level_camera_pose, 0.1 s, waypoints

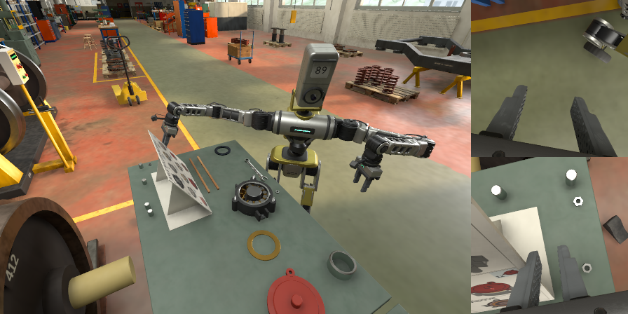R -384 625 1000, -37 91 -20, -48 0 88, 20. L 554 653 716, 1 100 0, -10 0 100, 50. Base. Camera 774, 0 58 82, 100 0 0
R404656500463591480452500588020 L638663429501600500490500600050 B500500500

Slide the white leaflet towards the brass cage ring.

R408656492464591479451500587020 B500499500
